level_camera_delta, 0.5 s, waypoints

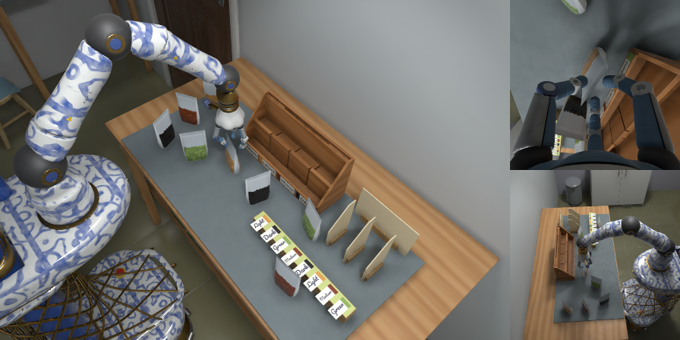R -78 939 845, 1 100 -1, 91 -1 41, 35, tips 0 -21 146, 19 11 145, -29 17 152. Base. Camera 1078, 0 79 61, 100 0 0

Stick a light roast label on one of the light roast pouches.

R482456486489476489526t500500500i513508501m478513498
